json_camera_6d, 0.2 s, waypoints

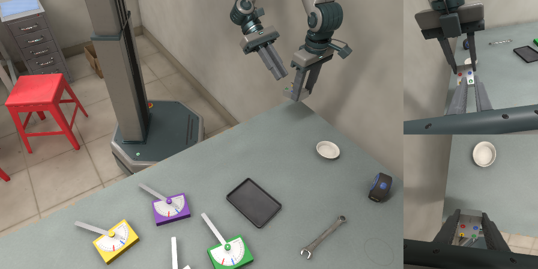R 330 -136 977, 1 67 74, -83 42 -36, 50. L 266 -202 997, 49 86 -12, -83 42 -36, 16. Camera 769, -2 -67 -74
{"right": {"position": [0.330, -0.136, 0.977], "rotation": [0.556, 0.612, -0.562, -0.831, 0.420, -0.364], "gripper": 0.050}, "left": {"position": [0.266, -0.202, 0.997], "rotation": [0.259, -0.273, -0.926, -0.832, 0.424, -0.357], "gripper": 0.016}}

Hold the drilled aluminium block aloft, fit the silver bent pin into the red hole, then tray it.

{"right": {"position": [0.330, -0.136, 0.977], "rotation": [0.560, 0.609, -0.562, -0.829, 0.425, -0.365], "gripper": 0.040}, "left": {"position": [0.268, -0.199, 0.998], "rotation": [0.263, -0.274, -0.925, -0.832, 0.422, -0.361], "gripper": 0.017}}
